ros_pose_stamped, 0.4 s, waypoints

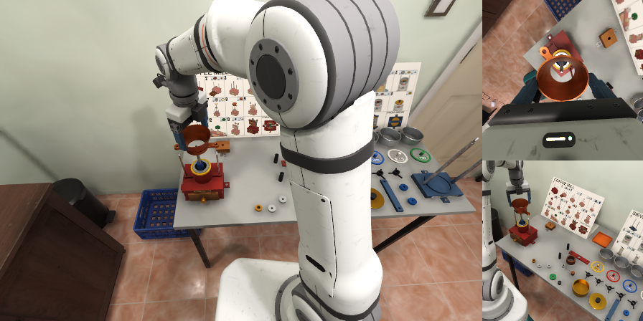R 453 333 278, 0 0 -100, 91 -41 0, 96. Base. Camera 0 157 731, 63 5 -78, 8 -100 0
pose: {position: {x: 0.4525, y: 0.3334, z: 0.2775}, orientation: {x: 0.840, y: 0.543, z: 0.000, w: 0.003}}
gripper: {position: 0.0956}
base: {forward: 0.0000, left: 0.0000, turn_left: 0.000}

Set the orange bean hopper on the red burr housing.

pose: {position: {x: 0.4507, y: 0.3344, z: 0.2492}, orientation: {x: 0.843, y: 0.538, z: 0.000, w: 0.003}}
gripper: {position: 0.0866}
base: {forward: -0.0001, left: 0.0000, turn_left: -0.001}
